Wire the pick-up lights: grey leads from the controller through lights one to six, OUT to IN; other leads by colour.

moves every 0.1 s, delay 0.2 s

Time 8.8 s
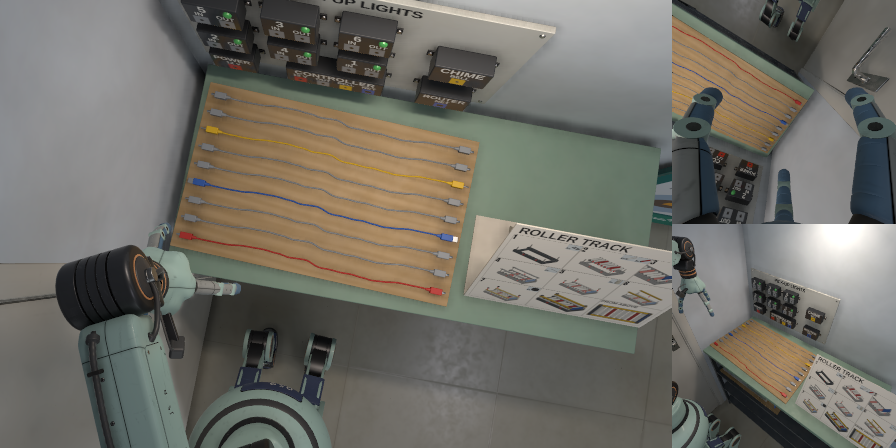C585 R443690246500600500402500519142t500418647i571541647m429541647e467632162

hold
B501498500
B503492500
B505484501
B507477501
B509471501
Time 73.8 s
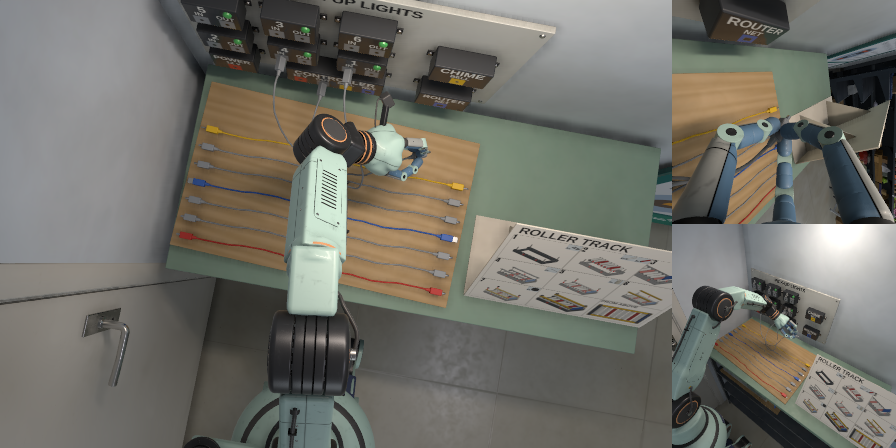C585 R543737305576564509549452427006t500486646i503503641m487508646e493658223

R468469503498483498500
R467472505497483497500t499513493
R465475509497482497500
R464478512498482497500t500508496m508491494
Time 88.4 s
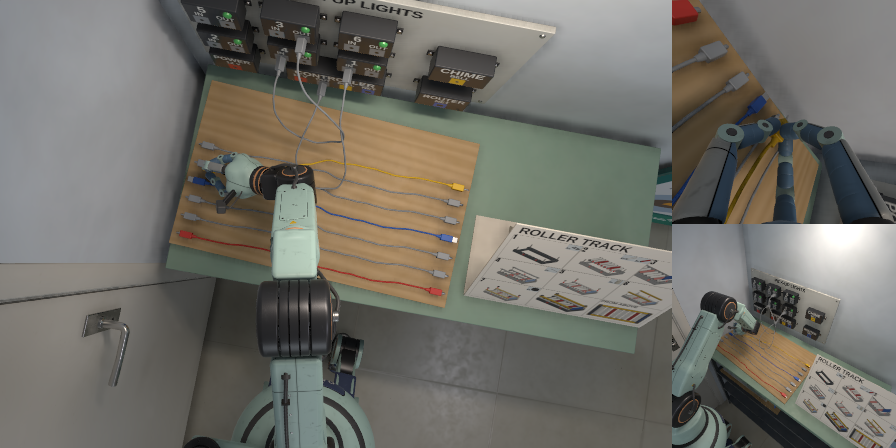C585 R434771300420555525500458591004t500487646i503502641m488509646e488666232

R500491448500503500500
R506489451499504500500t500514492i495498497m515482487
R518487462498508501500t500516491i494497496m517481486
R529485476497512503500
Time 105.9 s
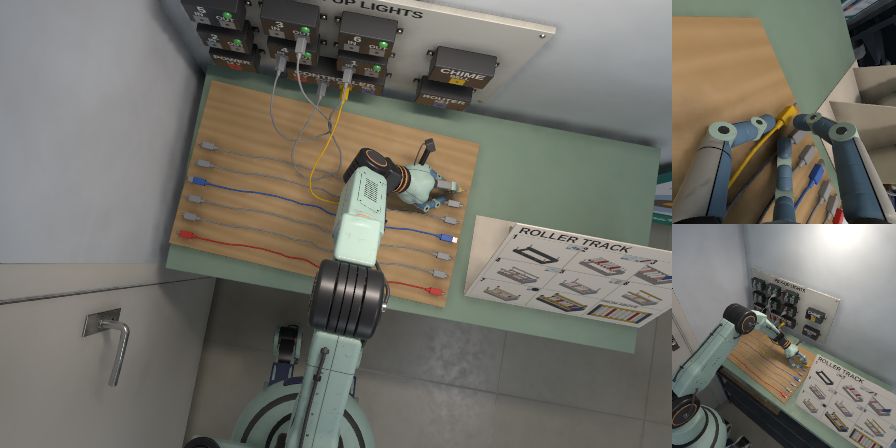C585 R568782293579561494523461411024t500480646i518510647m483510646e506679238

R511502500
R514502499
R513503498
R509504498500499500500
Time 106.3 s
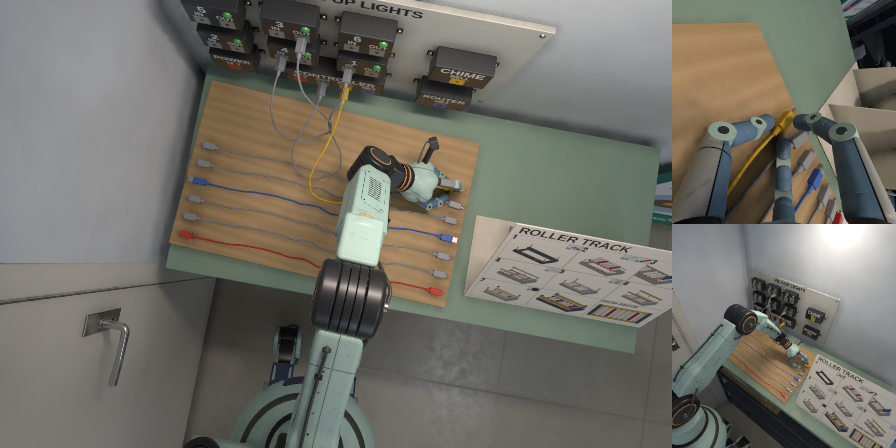C585 R570782293578562494523461411026t500479647i518510647m481510647e507680239

Rm498502501
hold
hold
R505503498
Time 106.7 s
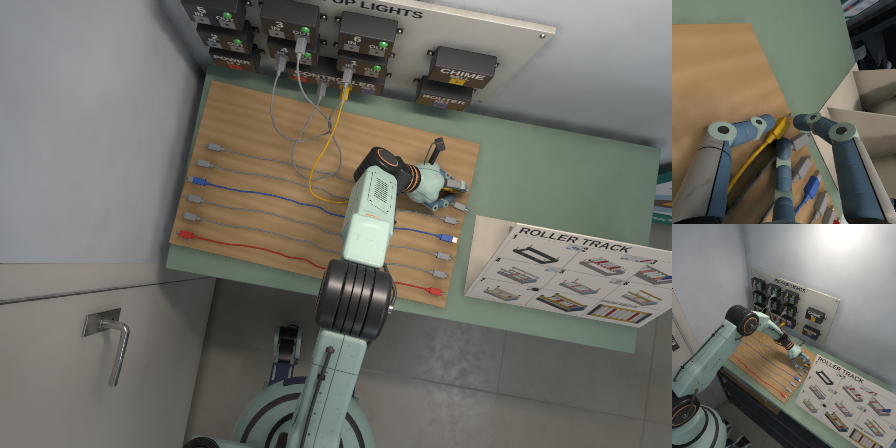C585 R573782293578562494524461411025t500479646i518510647m482510646e509680238

R506503498500499500500m497502502
R506503498
Rt500498501
hold
hold
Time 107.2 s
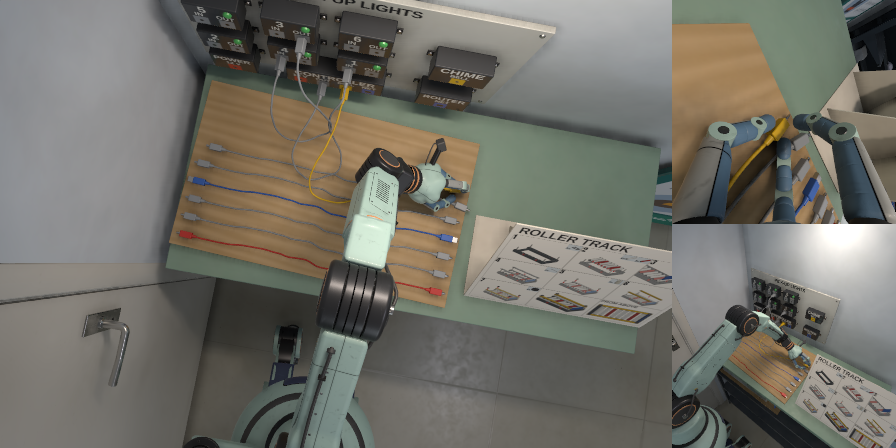C585 R574782293578562495525461411025t500480646i518510647m482510646e509680238

R503504499t500504501i496497500m503498501
R503505499t500504500m504498500
Rt500505500i496497500m504497500
Rt500505500i495497500m505496500
Rt500504500m504496500
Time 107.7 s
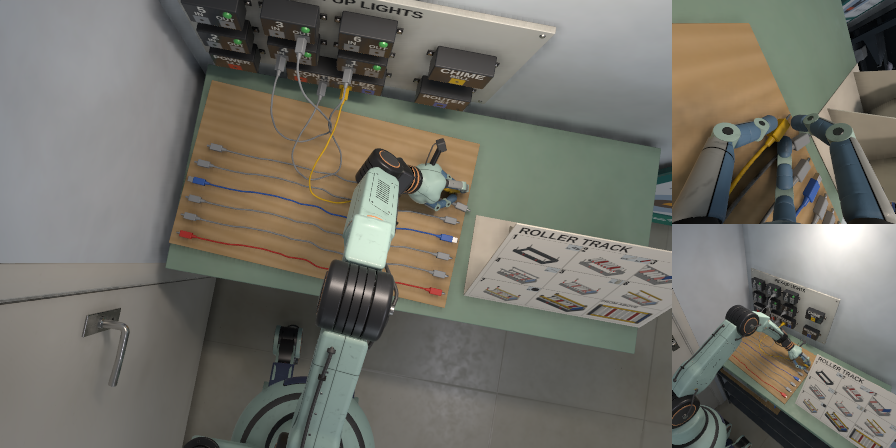C585 R574782293578562495525461411018t500483646i515508647m485510647e509680238

Rt500502499i496498498m504496498
Rt500510495i487493493m513491492
Rt500516491i481489487m520486486
R501498500t500518491i481489487m522485485
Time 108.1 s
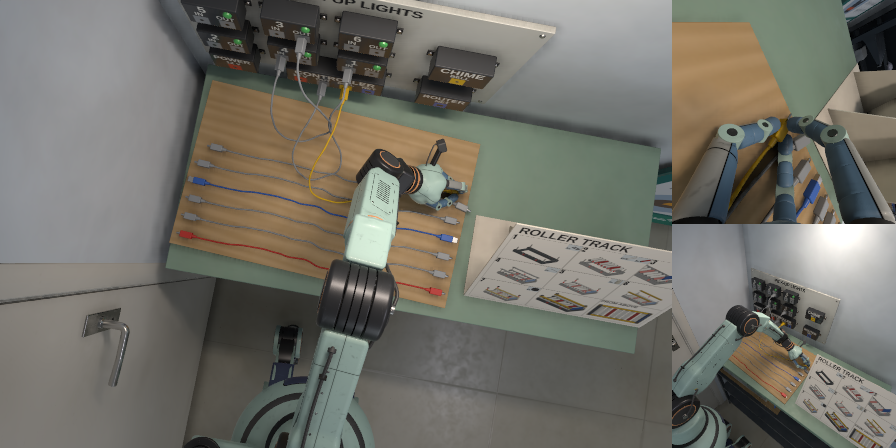C585 R575783293578562495525461411011t500486647i511506647m487509648e509680238

R499493500
R497488500i485491489
R497486500i490495493m516484487
R498490500t500510495i493496496m512486491
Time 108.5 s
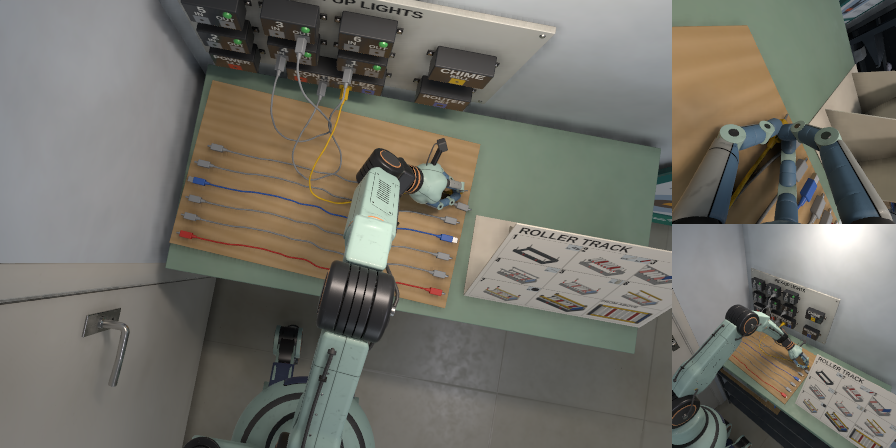C585 R574781293578562495525461411000t500490645i500500640m495510645e509679238

hold
Rt500498502i510505506m496498502
hold
R500501500
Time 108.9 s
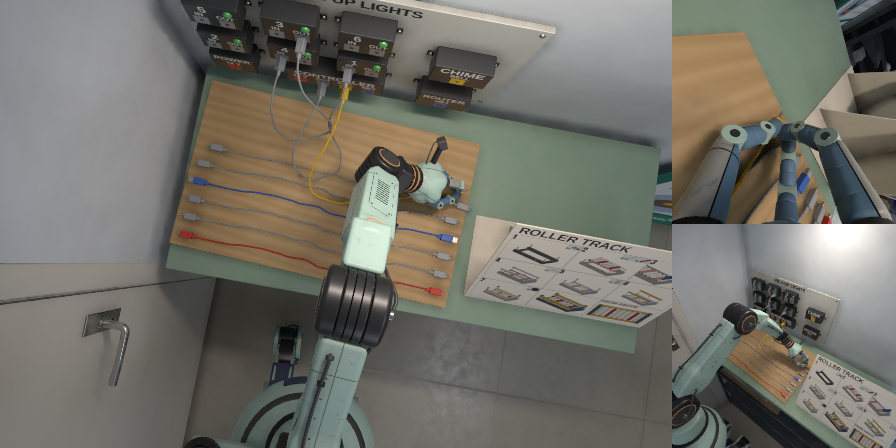C585 R574777293578562495525461411000t500490646i500500641m495510645e508677236

R502506500m498497500
R503509500
hold
Rm499499500
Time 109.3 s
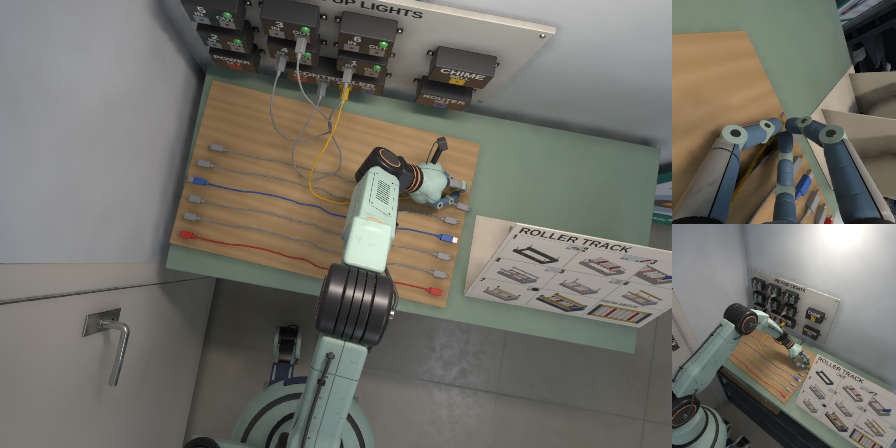C585 R574779293578562495525461411006t500489647i510505646m491507647e509677237

R500500500
Rm498499501
Rt500498500i502502501m496500501
Rt500490499i508505500m487504500
Rt500490500i508505500m486505500
Rt500493500m485505501
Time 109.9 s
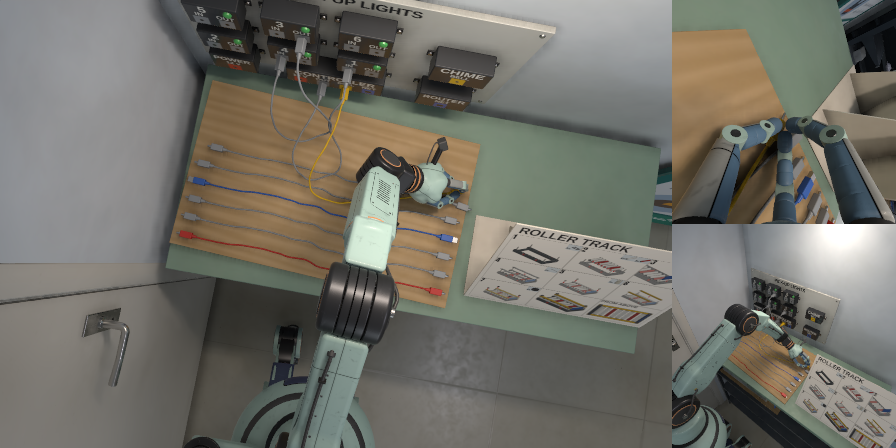C585 R575780293578562495525461411006t500489647i510505646m492506646e509678237

Rm487504501
Rm489502502
Rm493500501
Rm503498501
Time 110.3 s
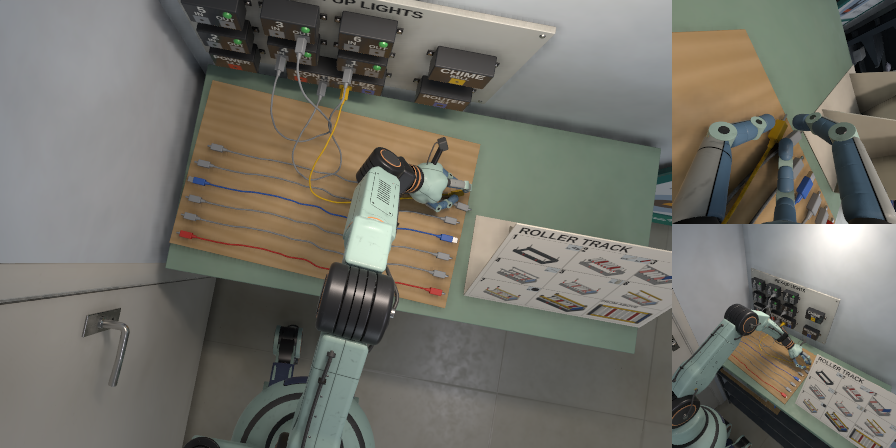C585 R575779293578562495525461411025t500479647i517510646m483512645e509678237

Rm506498500
Rm507498500
hold
hold
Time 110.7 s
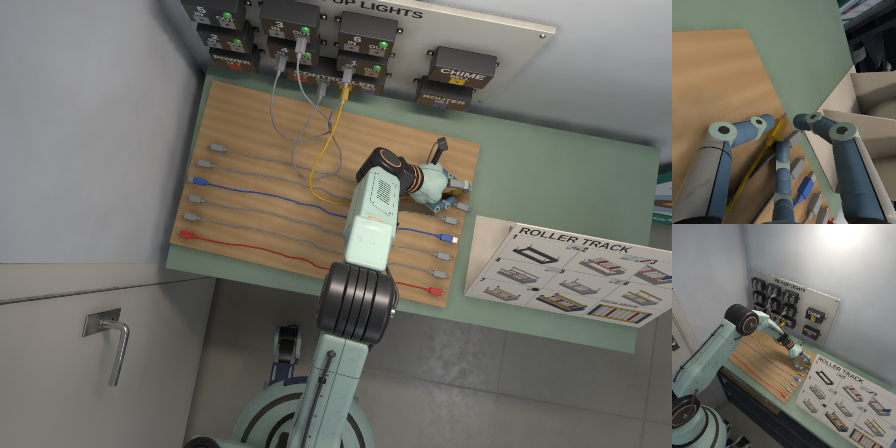C585 R575780293578562495525461411028t500479647i518510647m477512647e509678237

hold
hold
R500497500
R499493500
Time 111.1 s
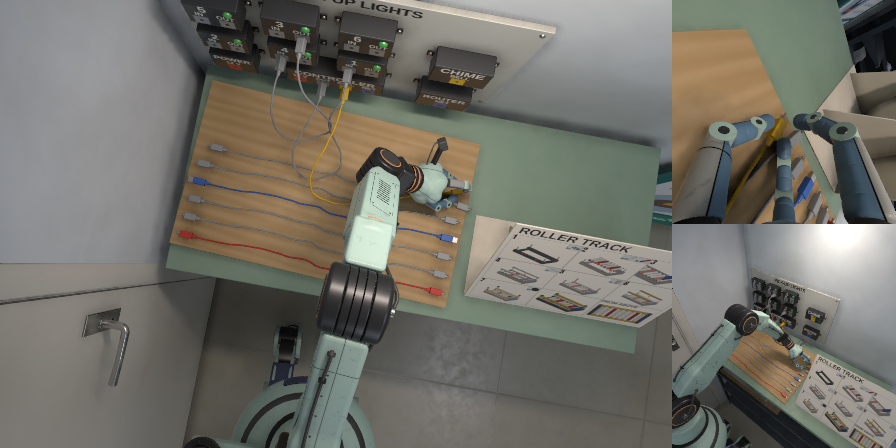C585 R575780293578562495525461411026t500479647i518510647m482511647e509678237

R494492500
R488493501
R485496502
R486500502
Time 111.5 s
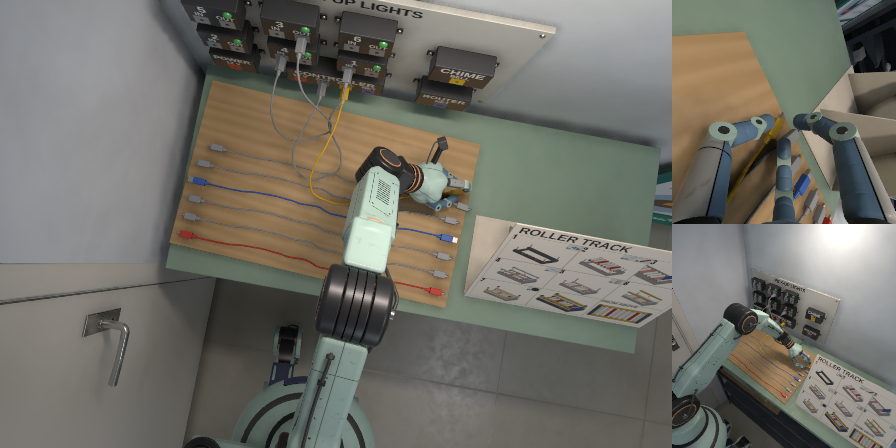C585 R573777293578562495525461411025t500479647i518510647m482510647e508677236

R491502501
R497501500
hold
hold
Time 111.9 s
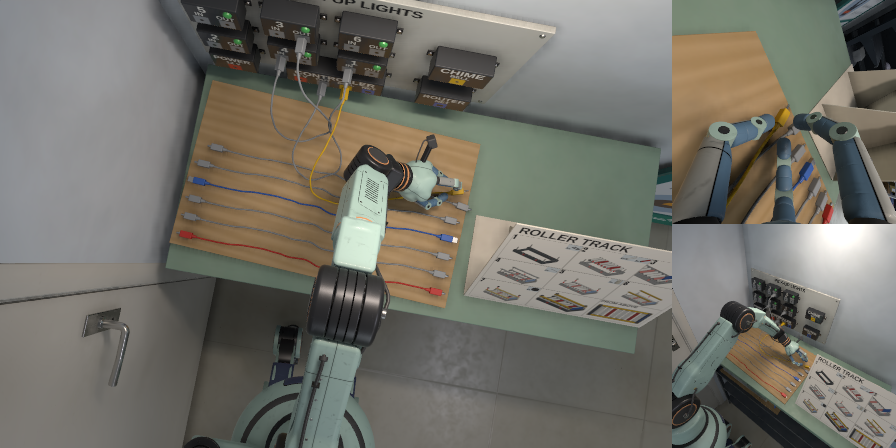C585 R568777293578562495525461411025t500479647i518510647m482510647e505676236

R500502499500497500500
R499504497500493500500
R498505496500491500500
R498506496500491500500
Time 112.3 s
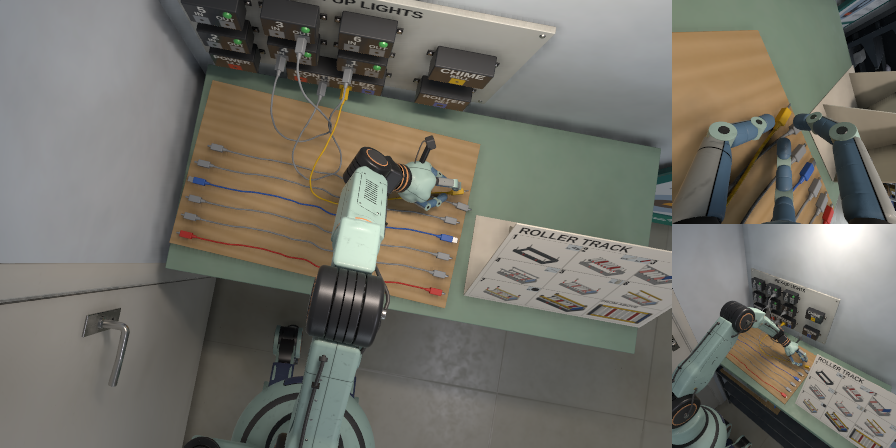C585 R568777293578562497527461412025t500479647i518510647m482510647e505675236

R499506497500492500500
R500505497500493499500
R500506498
R500508498
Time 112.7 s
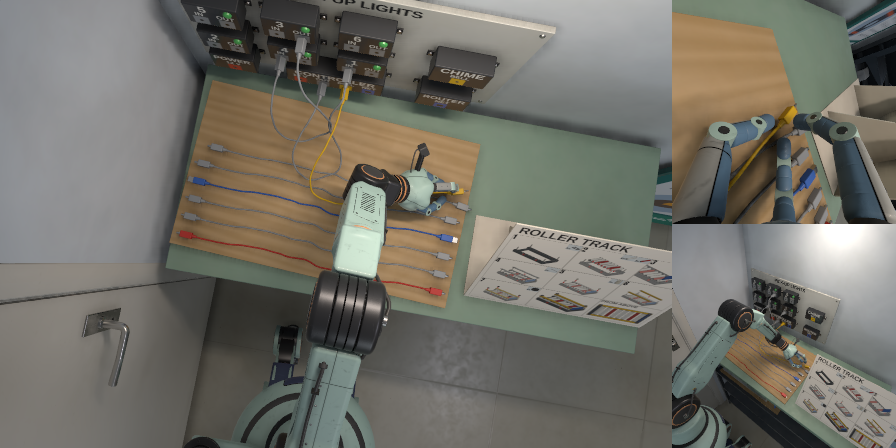C585 R567780292578562507539461416025t500479647i518510647m482510647e506673234

R500506497
R500502494
R501501493m497500501
R501501492
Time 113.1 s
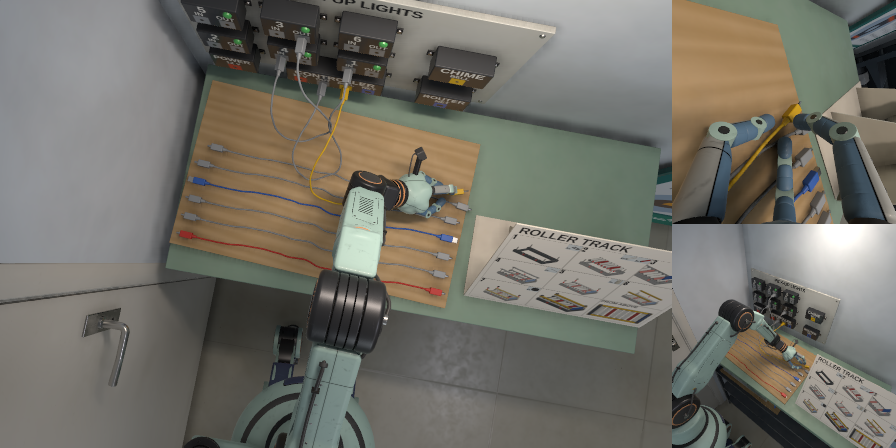C585 R567782291579561509540461417024t500479647i518510647m484510646e506673235

R501501497m495502502
R501501502m495503502
R502501504t500499500m494503502
R503501504m494503502
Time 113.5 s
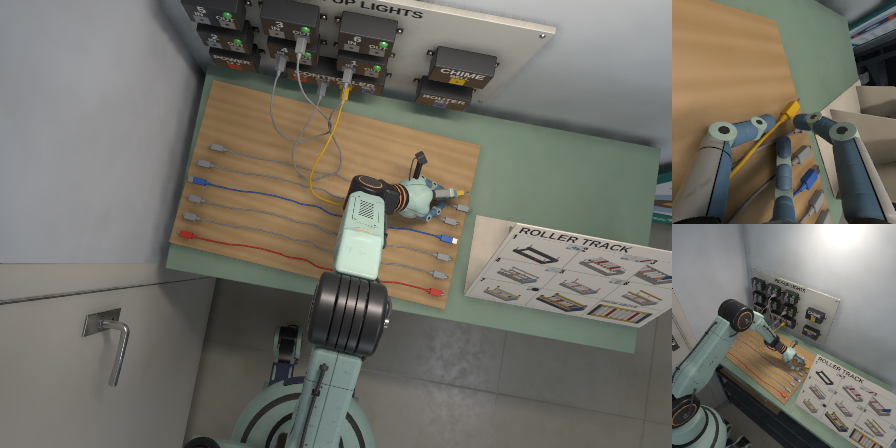C585 R567782289579561509540461417023t500480647i518510647m485509645e506672234

R506501504m495502502
R510502503m496501502
R517503503
R523503503500499500500m497502503
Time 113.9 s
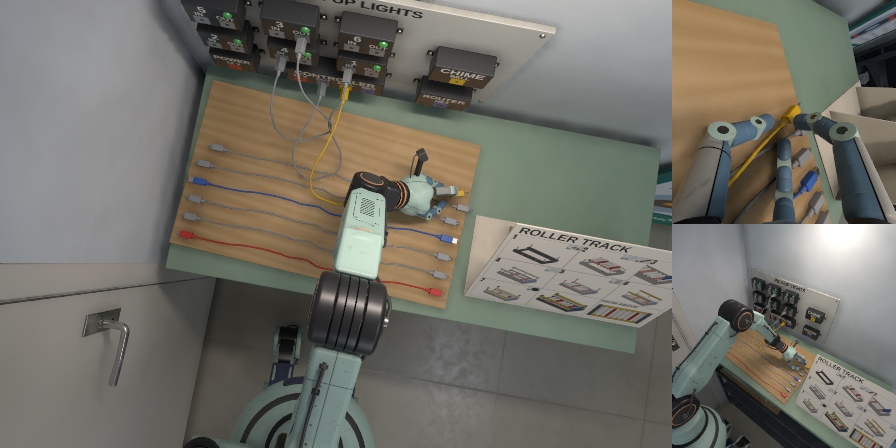C585 R568781290578561509540461417026t500479647i518510647m481511646e506673234

R521504502
R515505501m498503503
R509505501m497505504
Rm497506504
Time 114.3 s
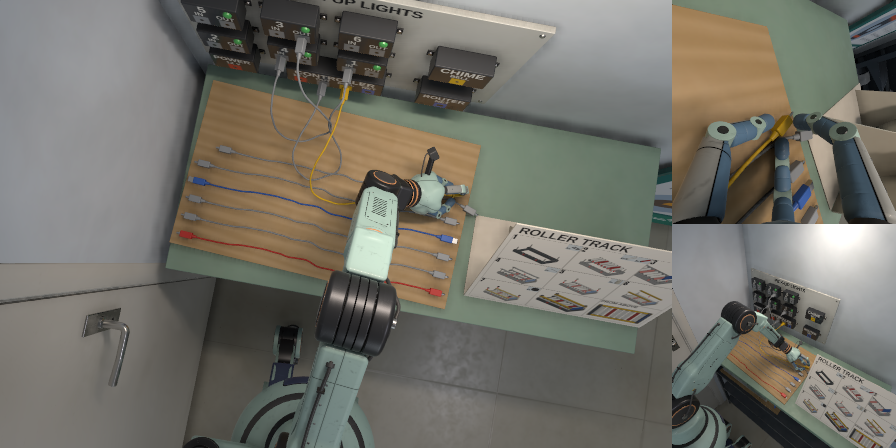C585 R574782291578562508540460418025t500479647i518510647m482508645e509674234

Rm496507505
hold
Rm495508505
hold
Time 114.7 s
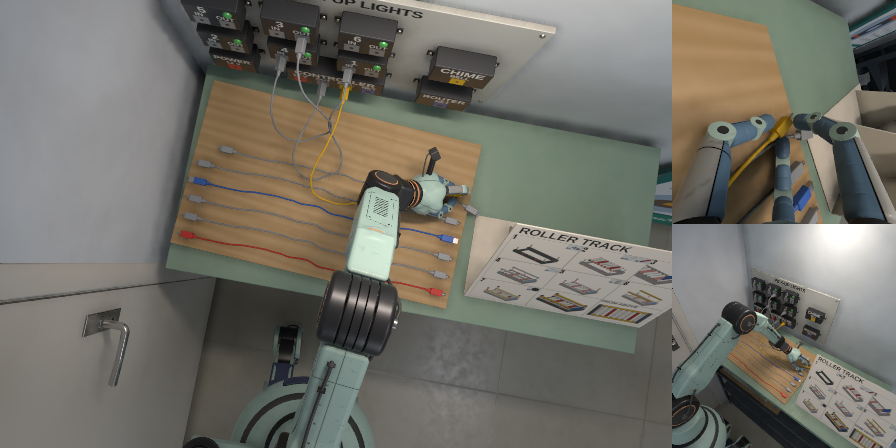C585 R574782291578562508540460418024t500479646i518510647m483508645e510674234

Rm493509504
Rm492509504
hold
Rm491510505
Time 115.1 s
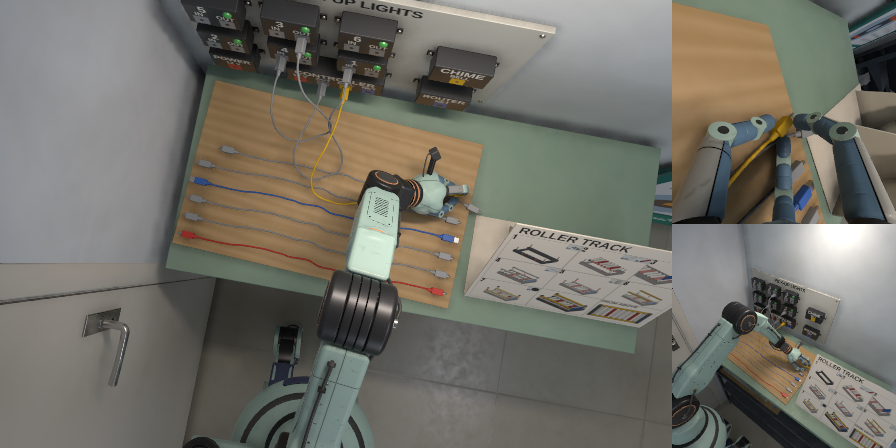C585 R574782291578562509540461417023t500480646i518510647m484508646e510674234

Rm490510505
hold
Rm489511505
Rt500498501
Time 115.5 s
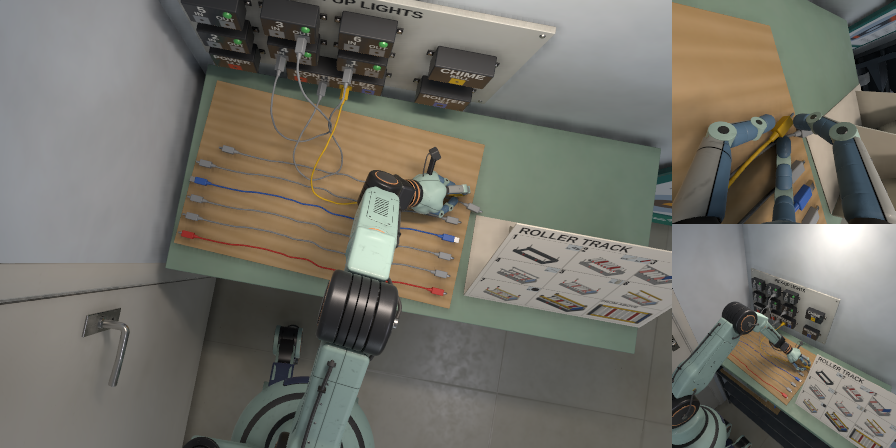C585 R574782291578562509540461417023t500480646i518510647m484509646e510674234

Rm488511504
R502496499
R497487498m487512504
R490484497t500500499
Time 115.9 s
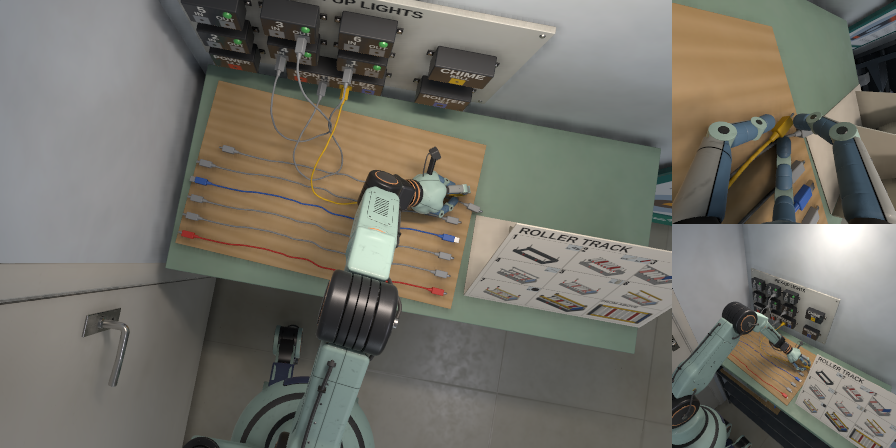C585 R574782291578562509540461417023t500480646i518510647m484509646e510674234

R483488497t500501500m502497499
R486493499m508492497
Rm509491497
R500500500
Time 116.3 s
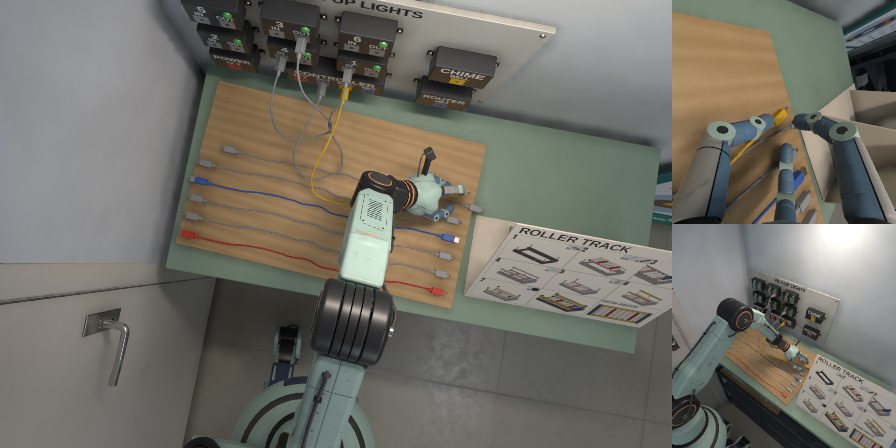C585 R570776290578562509541461418033t500479647i518510647m474518649e507670232

hold
R499500500
R497505502500502500500
R494513505500503500500
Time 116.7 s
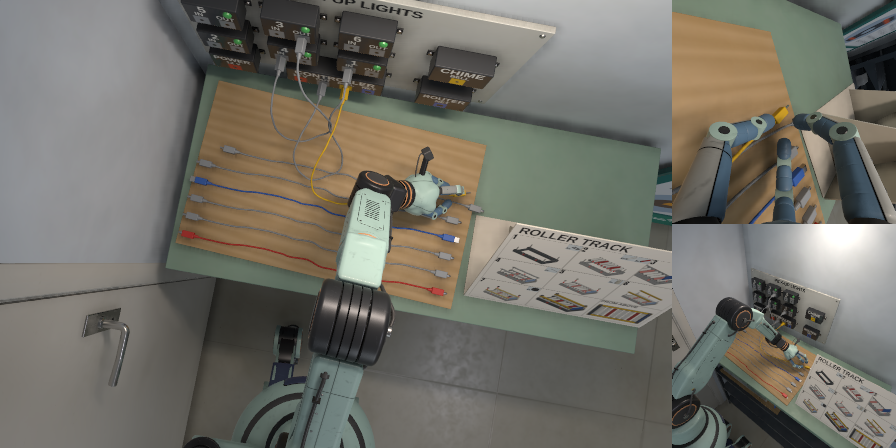C585 R569776290578562509541461418026t500479647i518510647m481511647e506669231

R494515505500503500500
R496512502
R499508497
R500503494
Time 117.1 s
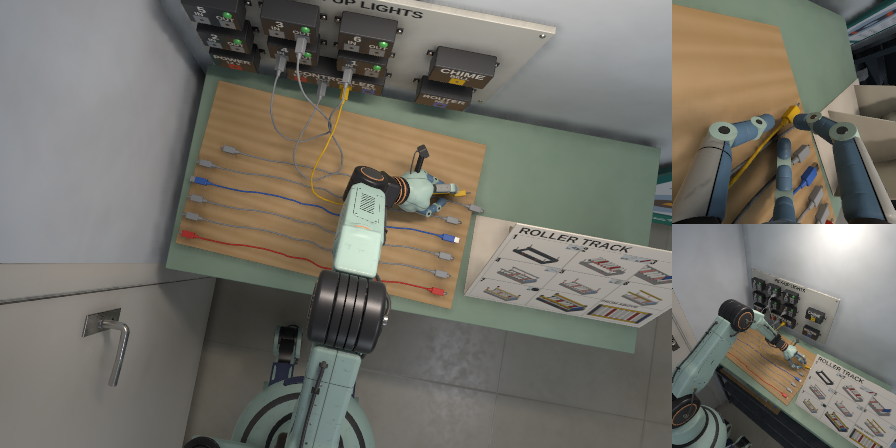C585 R567781291579561506537461416026t500479647i518510647m481511647e506673234

R501501492
R501501491
R501501495
R501501501t500500499
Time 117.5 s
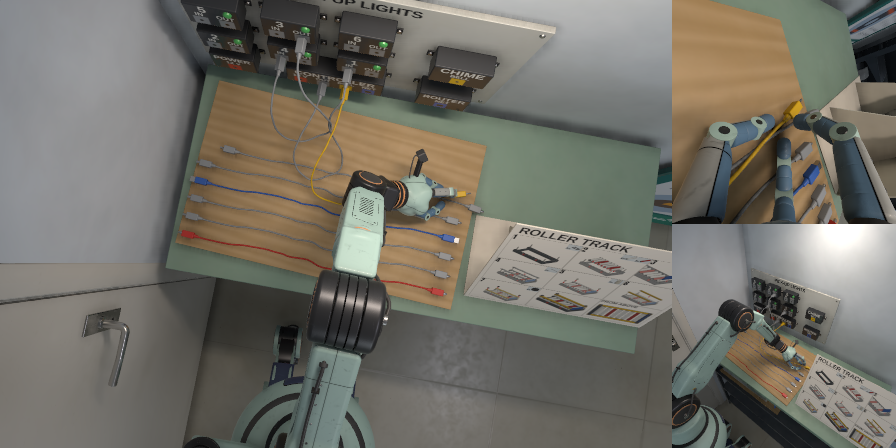C585 R567782289579561506537461416026t500479647i518510647m481511647e506673235

R501501504
R503501505t500499500
R505501503
R506500502
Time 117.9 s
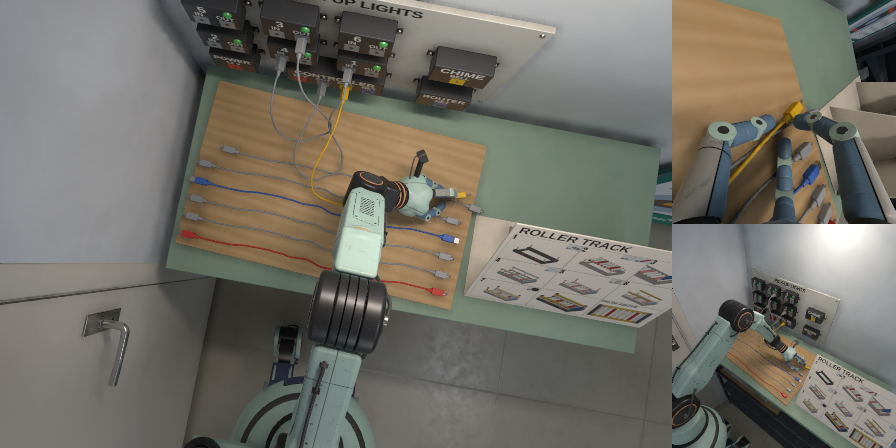C585 R567782289579561506537461416025t500480646i518510647m482511647e506673235

R513501502
R523501502
R521502501t500498501
R513503500
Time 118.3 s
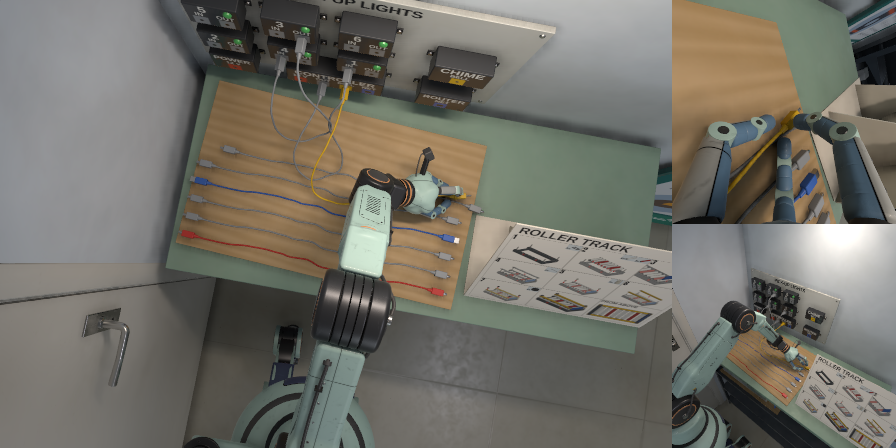C585 R572782290579562506537461416025t500480646i518510647m482511647e508674235

R505503499
hold
Rt500497501
Rt500496502m498500501
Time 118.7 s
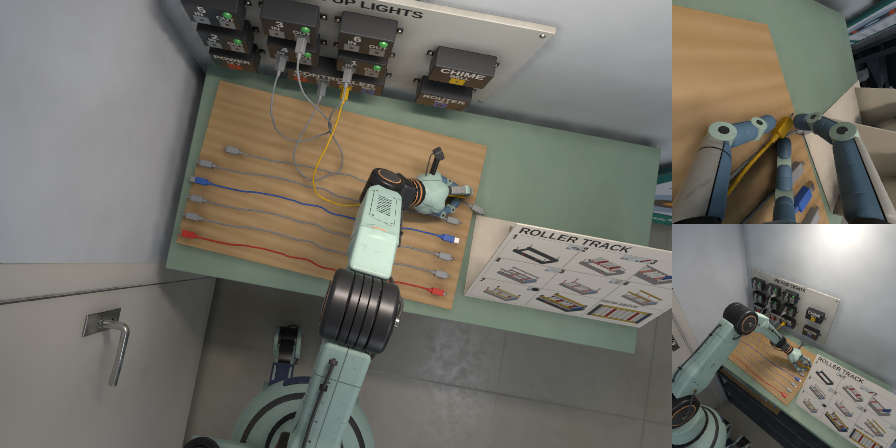C585 R576782291579562506538461416024t500480646i518510647m483510646e510675235

hold
hold
Rm497500501
Rt500495502
hold
